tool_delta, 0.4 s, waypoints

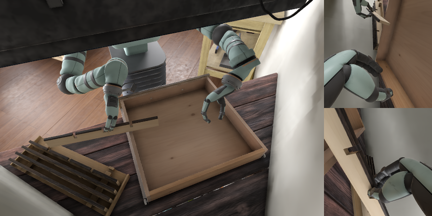R -206 507 347, -39 87 -30, 22 -23 -95, 4, tips 13 31 104, 19 47 105, 4 48 105. L 162 481 357, 4 84 -54, 96 12 26, 36, tips 13 -15 104, 18 -63 105, 4 -64 105. Base. Camera 1452, -3 76 65, 100 3 0

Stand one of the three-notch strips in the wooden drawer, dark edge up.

R576495461477512456496t502519492i498489495m500493497 L500500500t500500500i500500500m500499500 B500500500
